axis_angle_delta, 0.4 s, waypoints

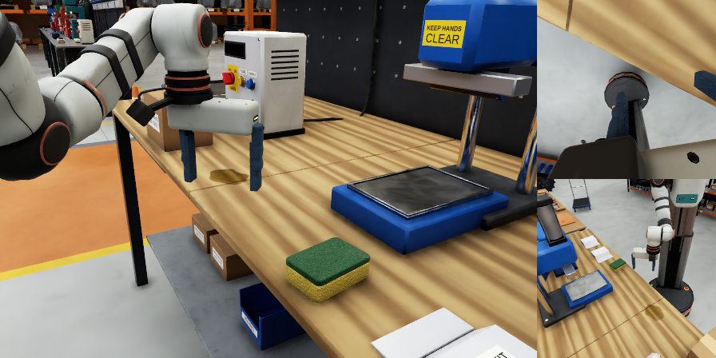R 462 -159 949, 0 0 -100, -3 -100 0, 96. Camera -71 -432 1175, 89 26 -37, 28 -96 1

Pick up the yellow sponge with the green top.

position: -3.9 -12.7 -0.4; rotation: -0.14 -0.59 -0.80 27.6
